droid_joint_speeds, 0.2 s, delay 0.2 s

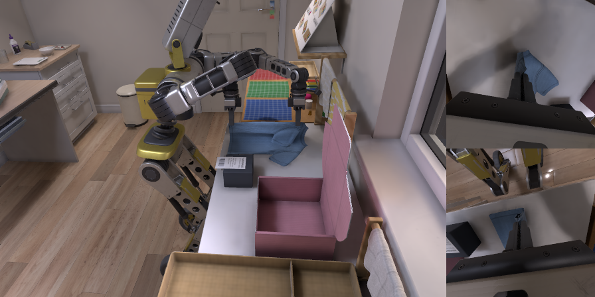R joints 114 -15 -108 106 -68 70 -70, 230 84 98, 0 -16 -99, -3 99 -16, 4. L joints 85 29 -87 79 92 -79 51, 525 93 98, 3 -21 -98, 2 -98 21, 4. Torso joints 334. Base. Camera 442 -1194 810, -17 82 -55, 99 16 -6

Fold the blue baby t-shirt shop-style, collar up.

[-0.18, -0.11, -0.07, -0.14, -0.21, -0.13, 0.06, 0.98, -0.12, 0.14, -0.02, 0.02, -0.05, 0.09, -0.13, 0.98, -0.001, 0.000, 0.000, 0.00]
